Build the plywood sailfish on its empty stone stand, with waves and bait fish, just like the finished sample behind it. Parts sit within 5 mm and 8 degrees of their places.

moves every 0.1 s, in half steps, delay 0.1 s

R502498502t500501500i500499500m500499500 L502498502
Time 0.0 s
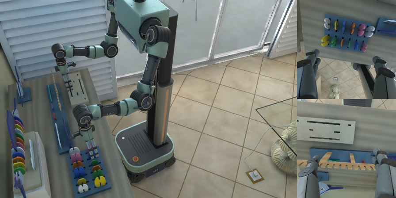C546 R381790570500600500547500412126t500425646i512574647m488574647e449751606 L436783444500600500453500588126t500575645i512426647m488426647e502742485

R486502510t500509500i500491500m500491500 L508482510
R460510519t500512500i500488500m500488500 L520458524
R431518533t500511500i500489500m500489500 L537460549
R413524543t500508499i500490499m500490499 L557486573
R429518557498488500500t500506500i500489500m500489500 L570510591
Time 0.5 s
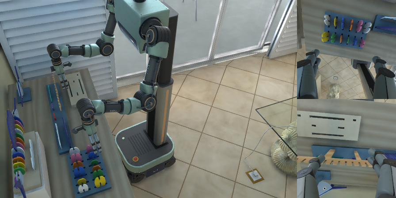C546 R369793575500600501547500412103t500439646i512559647m488559647e437749612 L443778452500600500453500588126t500575645i512426647m488426647e510745487

R467506571496472496500t500506500i500489500m500489500 L576518593
R494498590494454494500t500506500i500488500m500488500 L578520593
R504494602494444494500t500507500i500489500m500489500 L576520591
R504494610494440492500t500508500i500489500m500489500 L574518591
R502496612494440492500t500508500i500488500m500488500 L572518589
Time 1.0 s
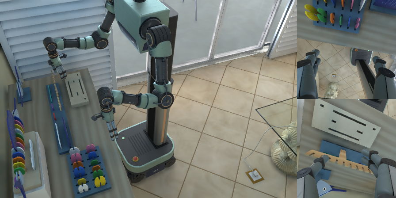C546 R365794597506600498577494437076t500449646i512542647m488542647e431749634 L462783475500600500453500588126t500575645i512426647m488426647e534751499

R500498612494438492500t500509500i500488500m500488500 L572520591
R500498612494438490500t500509500i500488500m500488500 L572522593
R502494602494444490500t500509500i500488500m500488500 L569520583
R502494588494452494500t500511500i500487500m500487500 L561516571
R503496558496468496500t500512500i500489500m500489500 L541510547
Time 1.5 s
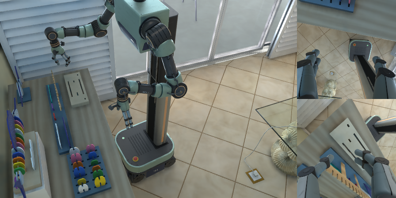C546 R365793624515599497597485482045t500462646i512524647m488524647e428742659 L480788497500600500453500588126t500575645i512426647m488426647e552750522

R502498526500484498500t500512500i500494500m500494500 L520504520
Rt500513500i500496500m500496500
Ri500499500m500499500
Rt500508497i500492497m500492497
Rt500504500i500499500m500499500
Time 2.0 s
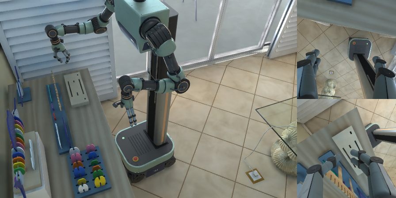C546 R364793627516599498598484489020t500479645i512516646m488516646e428741661 L482788499500600500453500588126t500575645i512426647m488426647e554750526

Rt500508497i500494498m500494498 L504498504
R506496502t500501501i500503501m500503501 L506498504
Rt500500501
L504498500
hold
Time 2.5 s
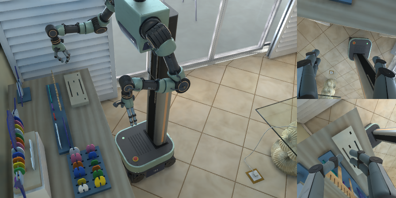C546 R365793627516599498598484489017t500482645i512516646m488516646e428741661 L482788500500600500453500588126t500575645i512426647m488426647e555750526

R502498500
B500499501
B500495508
B499488521
B499479538
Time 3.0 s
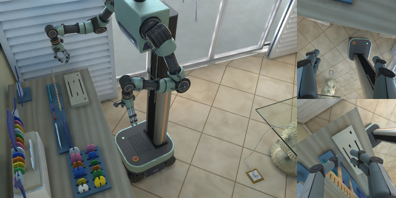C546 R364793625516599499598484492017t500482646i512517647m488517647e425741661 L484788501500600500451500587126t500575645i512426647m488426647e555750529

B499470552
B500463563
B500458571
B501457575
B501457576
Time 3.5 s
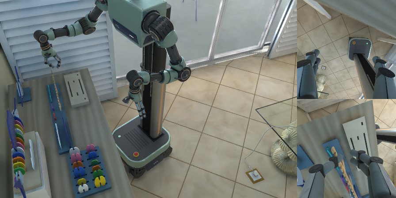C546 R349793609516599502598484514017t500482646i512517647m488517647e402741657 L494788514500600500433500574126t500575645i512426647m488426647e558750557

B501459573
B500462566
B499469555
B499476542
B500486526
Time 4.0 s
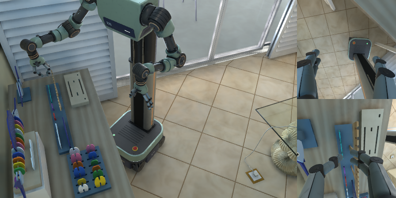C546 R339793589515599506592484535017t500482646i512517647m488517647e380741647 L501788528500600500418500558126t500575645i512426647m488426647e554750583

hold
hold
hold
hold
L500498504
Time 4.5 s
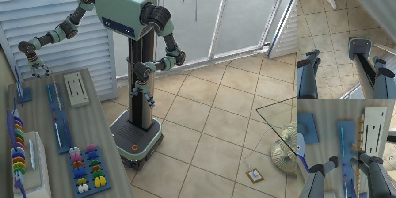C546 R339793586515599506592484536017t500482646i512517647m488517647e379741646 L502788528500600500417500556126t500575645i512426647m488426647e554750585

hold
hold
hold
hold
hold
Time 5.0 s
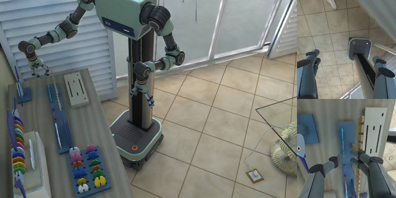C546 R339793586515599506592484536017t500482646i512517647m488517647e379741646 L502788529500600500417500556126t500575645i512426647m488426647e553750586

Rt500502500
Rt500505500
hold
hold
hold
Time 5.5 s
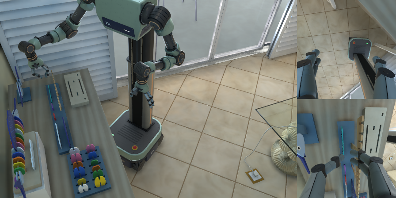C546 R339793586515599506592484536012t500487646i512517647m488517647e379741646 L502788529500600500417500556126t500575645i512426647m488426647e553750586

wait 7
R502498500
hold
hold
hold
R502532502
R504566502
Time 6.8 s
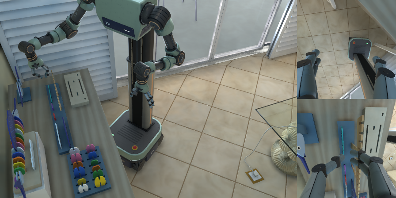C546 R338795586515599506592484536012t500487646i512517647m488517647e379742645 L502788529500600500417500556126t500575645i512426647m488426647e553750585

R506594502
R504600502498502502500
R504596502
R504594502
R502584500
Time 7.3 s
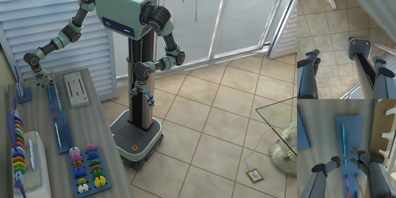C546 R339820586515599505592484536012t500487646i512517647m488517647e385746639 L502788529500600500417500556126t500575645i512426647m488426647e553750585

R502578502
R502558502
R500534500
R500514500
hold
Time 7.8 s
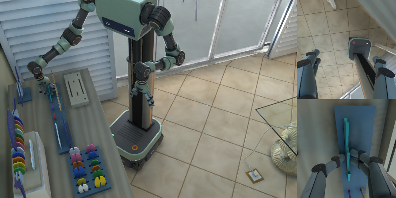C546 R339833586514599505592485536011t500488645i512517647m488517647e386746633 L502788528500600500417500556126t500575645i512426647m488426647e553750586

hold
Rt500498501
R502500502
Rt500497501
Rt500509497i500495500m500495500
Rt500513495
hold
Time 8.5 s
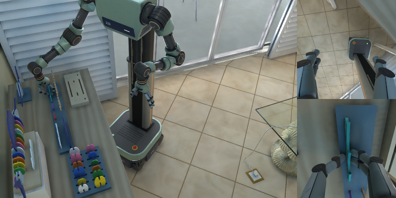C546 R339833586514599505592485536006t500492644i512515647m488515647e386747633 L502788528500600500417500556126t500575645i512426647m488426647e553750585

Rt500508497i500496500m500496500
Ri500492499m500492499
Ri500489497m500488497
Ri500486495m500486495
Ri500485494m500484494
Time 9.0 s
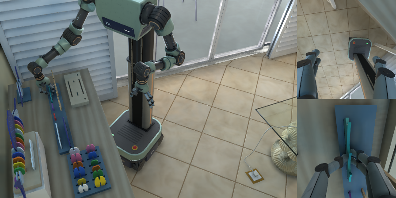C546 R339833586514599505592485536001t500495644i512513648m488513648e386747633 L502788529500600500417500556126t500575645i512426647m488426647e553750586

Ri500484493m500484493
hold
hold
R500474500
R500448500
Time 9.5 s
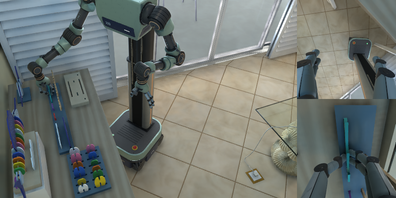C546 R339833586514599505592485536001t500493644i512511647m488511647e386747634 L502788529500600500417500556126t500575645i512426647m488426647e553750585

R500424502
R502414504
R502406502
R504406500
R504400502502502498500
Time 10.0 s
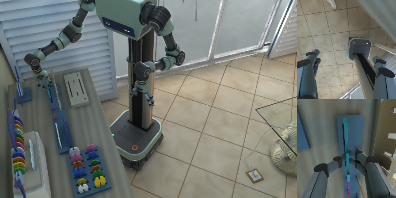C546 R339813587514599505592486536001t500493645i512510647m488510647e384745643 L502788529500600500417500556126t500575645i512426647m488426647e553750586

R510392506502506498500
R528398516500522498500
R552412529500538500500
R575442543500554500500
R591478554500566498500
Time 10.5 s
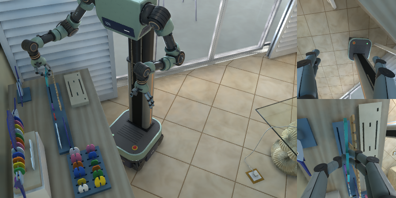C546 R346789590514599503597486518001t500493645i512510647m488510647e379738659 L502788528500600500417500556126t500575645i512426647m488426647e554750586

R599506556500572498500
R597520554500572498500
R593528550500572496500
R587530546500574496500
R577530539500574498500
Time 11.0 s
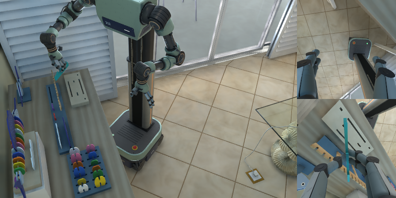C546 R370792603514599494590485459001t500493645i512510647m488510647e381724685 L502788529500600500417500556126t500575645i512426647m488426647e553750585

R571528537500572498500
R565528535500572498500
R556526529500572498500
R550528525500574498500
R544528521502572498500
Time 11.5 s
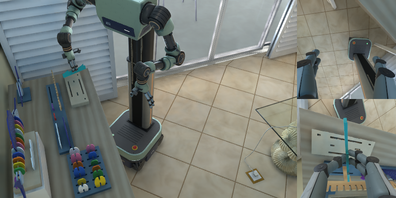C546 R386799612509599487547484413001t500493645i512510647m488510647e392721696 L502788529500600500417500556126t500575645i512426647m488426647e553750585

R538528517502570498500
R532528513500570498500
R524528506500570500500
R518528500500572500500
R512526496500570498500
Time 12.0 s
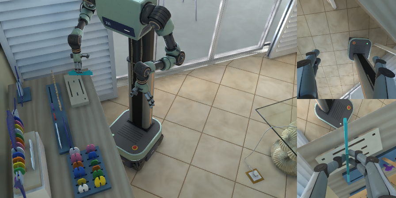C546 R394807615500599484486484402001t500493645i512510647m488510647e416729697 L502788529500600500417500556126t500575645i512426647m488426647e553750585

R506526492500570498500
R500528486500572500500
R494528480500570500500
R492528478500570500500
R490528478498570500500
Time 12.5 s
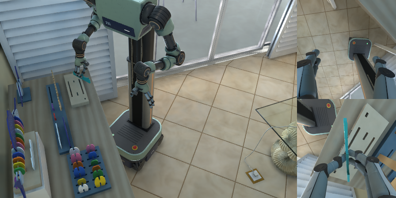C546 R394814612492599486431484429001t500493645i512510647m488510647e433739688 L502788529500600500417500556126t500575645i512426647m488426647e553750585

R492524482498562500500
R492520486500552500500
R496510490500530500500
R498504496500512500500
hold
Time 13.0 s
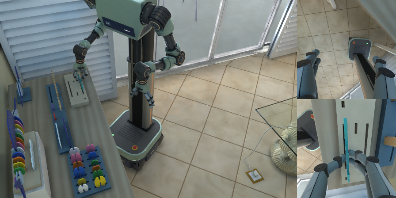C546 R392819608487599490408484465001t500493645i512510647m488510647e438743680 L502788529500600500417500556126t500575645i512426647m488426647e553750585

R500498502
R500498502500500498500
R498500500504500490500
R496504498506500484500
R496522498506500486500
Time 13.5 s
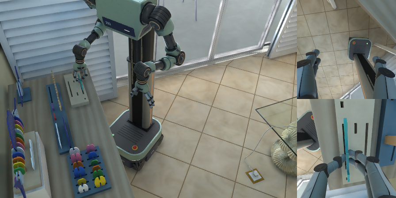C546 R392819608491599492407489465001t500493645i512510647m488510647e434744680 L502788529500600500417500556126t500575645i512426647m488426647e553750585

R498538500
R500530500
hold
R502500500
hold
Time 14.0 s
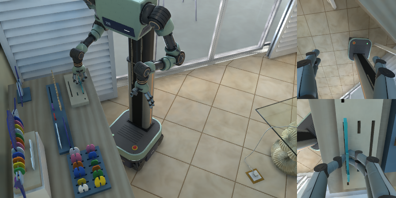C546 R392825608495600494407494465001t500493645i512510647m488510647e433746677 L502788529500600500417500556126t500575645i512426647m488426647e553750585

hold
R500500500
R500504500500500498500
R502510500
R500514500
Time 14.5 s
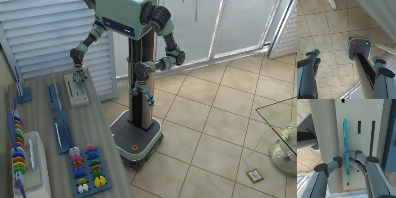C546 R392826608496600494407494465001t500493645i512510647m488510647e433746677 L502788529500600500417500556126t500575645i512426647m488426647e553750585

R500510502
R498506506
R498502506502500502500
R500504502
R502514500504500502500
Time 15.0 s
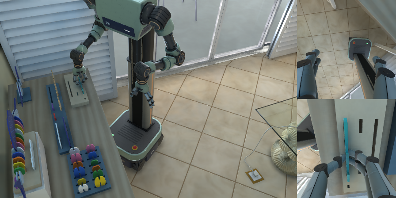C546 R391828608495600495407494465001t500492645i512510647m488510647e433746676 L502788529500600500417500556126t500575645i512426647m488426647e553750585

R502522498506500502500
R500516498
R500506500
hold
hold
hold
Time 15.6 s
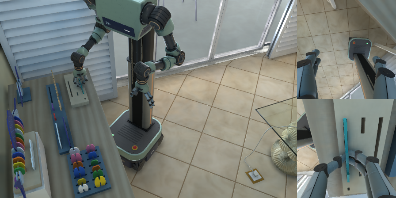C546 R392831608495600497407494465001t500492645i512510647m488510647e435748673 L502788529500600500417500556126t500575645i512426647m488426647e553750585

hold
R500500500
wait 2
Rt500494500i500508500m500508500
Rt500491500i500511500m500511500
Rt500489500i500510499m500510499
R500500500t500491500i500505500m500505500
Rt500496500i500498500m500498500
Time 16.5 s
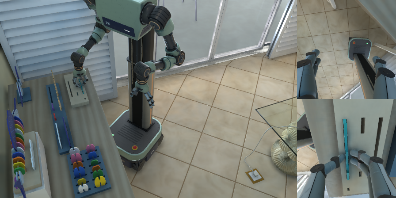C546 R392831607495600497407494465018t500484644i512519646m488519646e435748673 L502788529500600500417500556126t500575645i512426647m488426647e553750585

Rt500504501i500496501m500496501
Rt500511501
Ri500497500m500497500
hold
hold
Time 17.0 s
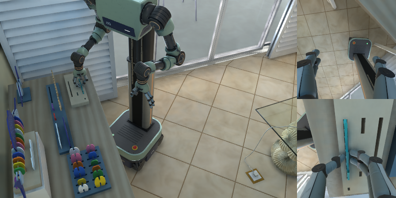C546 R392831608495600497407494465007t500491645i512516647m488516647e435748673 L502788529500600500417500556126t500575645i512426647m488426647e553750585

hold
R498498500
R498496500
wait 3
Rt500498500
Rt500495500
Rt500493500
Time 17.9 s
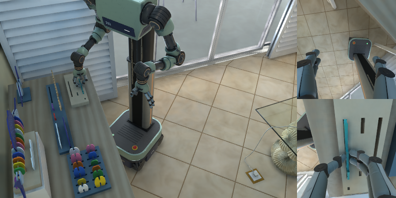C546 R392831608494600497407494465007t500491646i512515647m488515647e435748673 L502788529500600500417500556126t500575645i512426647m488426647e553750585

Rt500496500
Rt500499500i500501500m500501500
Rt500502500
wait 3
R500472500
R498440500
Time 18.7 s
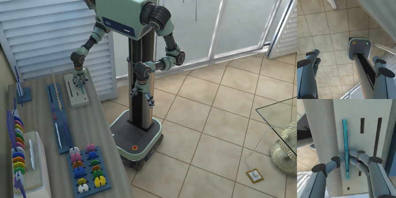C546 R392831607495600497407494465011t500488646i512516647m488516647e434748674 L502788529500600500417500556126t500575645i512426647m488426647e553750585

R498408500500498500500
R498394498500492500500
R492388488500478500500
R484396478500464500500
R477422466498448502500
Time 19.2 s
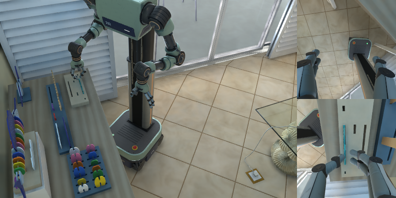C546 R390806606494600496411493455011t500488646i512516647m488516647e426745679 L502788529500600500417500556126t500575645i512426647m488426647e553750585

R471450459498436502500
R471476457498430502500
R471488455498426502500
R471496457498428502500
R469496457496430502500
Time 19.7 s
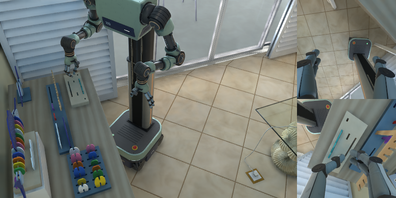C546 R383797595496600492450491414011t500488646i512516647m488516647e416749671 L502788529500600500417500556126t500575645i512426647m488426647e553750585

R469496455496428500500
R471496455496428500500
R471496455496428500500
R471496457496428500500
R471494457496428500500
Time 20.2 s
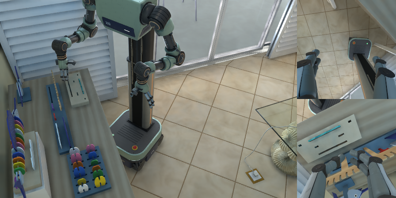C546 R375796584503599488511488401011t500488646i512516647m488516647e406751660 L502788529500600500417500556126t500575645i512426647m488426647e553750585

R471494457496428500500
R471496457496428500500
R471496457496430498500
R471496455498428498500
R469494455498428498500
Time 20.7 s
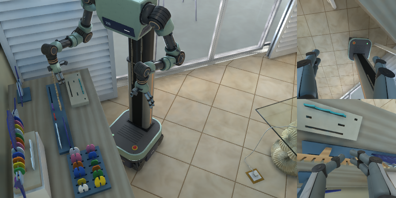C546 R367795572512599489567484427011t500488646i512516647m488516647e399752644 L502788529500600500417500556126t500575645i512426647m488426647e553750585

R471494455498426498500
R471494455498428498500
R471496455498428498500
R473496458498428498500
R473496458498428498500
